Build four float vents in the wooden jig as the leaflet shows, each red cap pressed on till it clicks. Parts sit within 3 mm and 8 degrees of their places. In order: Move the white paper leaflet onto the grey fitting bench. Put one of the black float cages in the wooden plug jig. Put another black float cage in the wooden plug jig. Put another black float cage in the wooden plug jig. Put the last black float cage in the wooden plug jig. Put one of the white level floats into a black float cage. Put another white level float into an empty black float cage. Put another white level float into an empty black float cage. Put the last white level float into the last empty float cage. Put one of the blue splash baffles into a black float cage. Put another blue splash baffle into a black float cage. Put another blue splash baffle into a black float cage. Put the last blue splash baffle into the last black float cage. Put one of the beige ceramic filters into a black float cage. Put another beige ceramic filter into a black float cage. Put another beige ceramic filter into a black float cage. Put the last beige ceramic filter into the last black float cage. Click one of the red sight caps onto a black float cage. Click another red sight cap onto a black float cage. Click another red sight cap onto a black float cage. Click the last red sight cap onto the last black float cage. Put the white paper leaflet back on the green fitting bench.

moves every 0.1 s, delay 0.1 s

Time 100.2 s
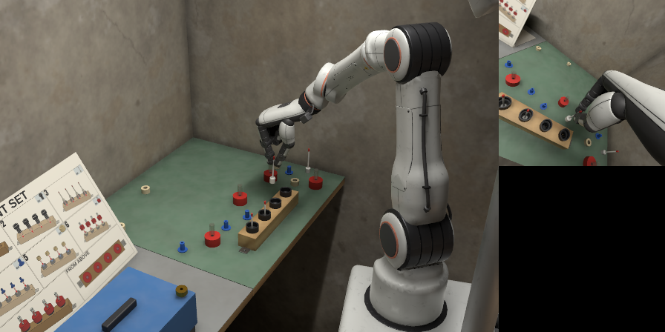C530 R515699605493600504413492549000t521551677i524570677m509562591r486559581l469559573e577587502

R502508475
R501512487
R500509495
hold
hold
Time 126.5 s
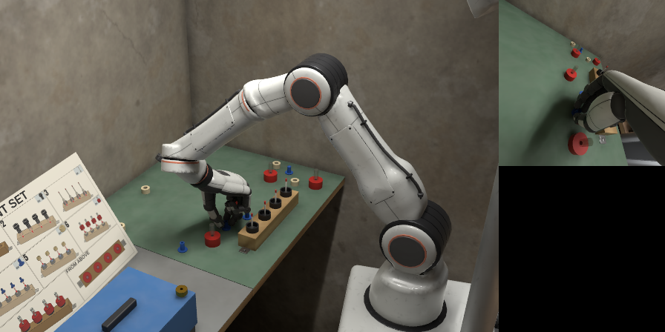C530 R482731582503600503576496565008t522552676i534582678m509581678r486557594l470556585e531606515

Rt499504500i500496500m500496500
Rt500499500i500495500m500495500
Rt500499500i500501500m500495500
Rt501504499i499499499m500500499r500500499l500500499
Rt500507498m500501499r500500496l501500496
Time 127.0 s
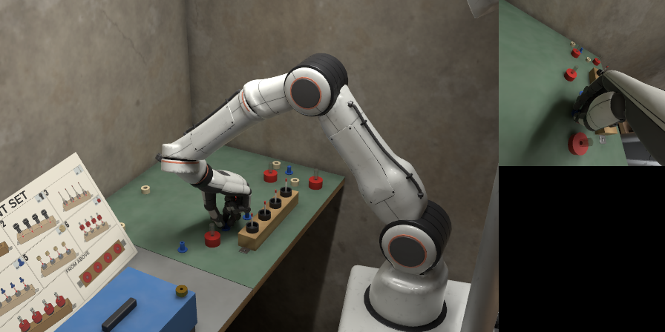C530 R482731582503600503576496565003t521552677i534577678m509576678r486557594l470556585e531606515

Rt500506499i500498500m500500499
Rt500503499r500500496l501501496
Rr500501496l500501497
hold
hold
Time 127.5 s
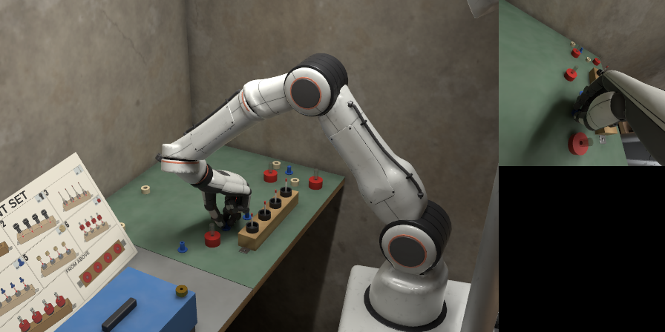C530 R482731582503600503576496565002t521554676i534578678m509577678r486557588l470557579e531606515

R501490500500499500500
R502479499500497500500
R504466497500493500500
R507459494500489500500
R511457491500486500500
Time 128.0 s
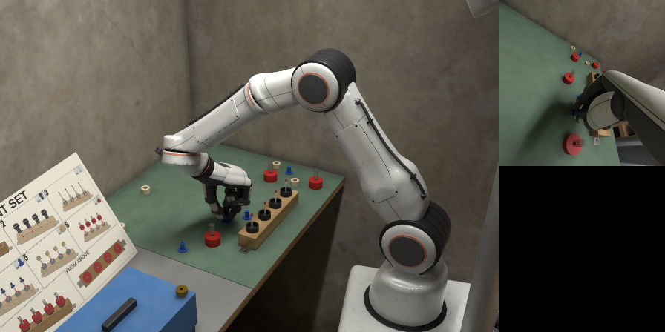C530 R483720581503600503570496571002t521554676i534578678m509577678r486558587l469557579e540599510

R515461487500485500500t501504499i499497499m500498499r500501498l501500499
R520466481500484500500
R525472477500484500500l500501498
R528482475500486500500
R527492476500489499500
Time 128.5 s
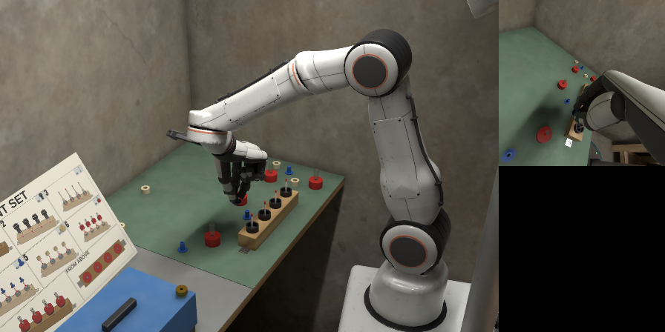C530 R492703573501600503549496587002t522554676i534578678m509577678r486558585l470557578e559589499

R519503483500492499500
R510509491499496500500
R504508497
hold
R501500500500500499500
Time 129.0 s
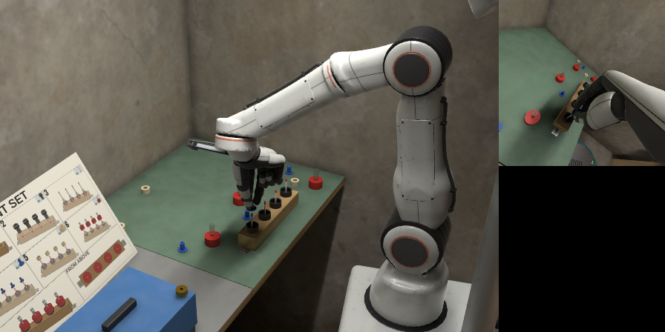C530 R500704565501600503537497593002t522554676i534578678m509577678r486559585l469558577e571586492

hold
hold
hold
hold
R501501501501500501500
R502503501502500503500
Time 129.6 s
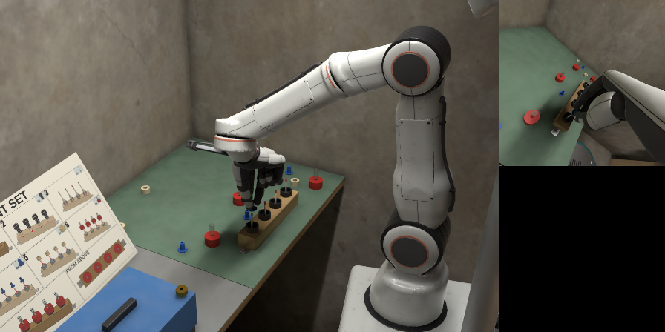C530 R500704566501600504537496593002t522554676i534578678m509577678r486559585l469558577e571586492

R503504500502500503500
R502504500
R500505501
R500505501
R500505500
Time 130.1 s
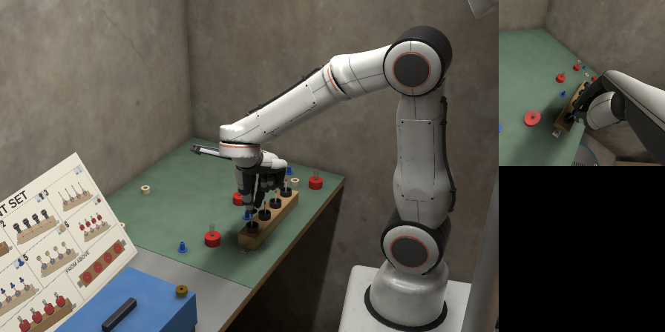C530 R500707566499600506537495593002t522554676i534578678m509577678r486559585l469558577e571586493

R501505500
R501505500
R501505500
R500505500
R500505500
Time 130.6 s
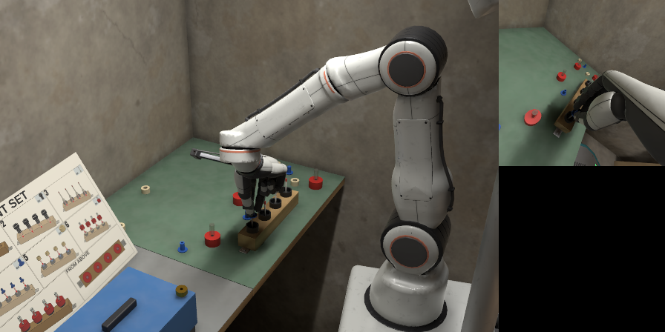C530 R501710566499600506537495593002t522554676i534578678m509577678r486559585l469558577e569587493

R501505500
R501505500
R501505500
R501505499
R501505499
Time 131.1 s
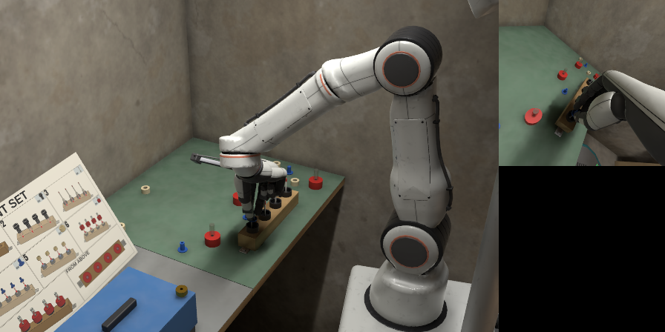C530 R501713566499600506537495593002t522554676i534578678m509577678r486559585l469558577e568587494

R500505500
R500505500
R501505500
R501505500
R501505500
